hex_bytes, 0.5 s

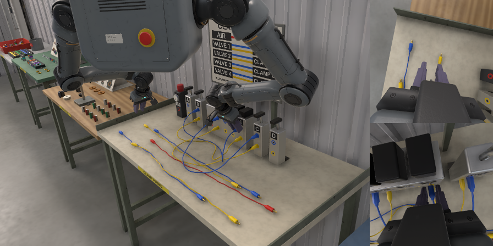R 161 662 1263, 40 87 30, 60 0 -80, 21. L -292 640 1512, -30 87 40, 80 0 59, 25. Base. Camera 774, -4 44 90, 100 9 0

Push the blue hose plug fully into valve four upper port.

86580082B800800800FFF800800800800800800BC77FC802800
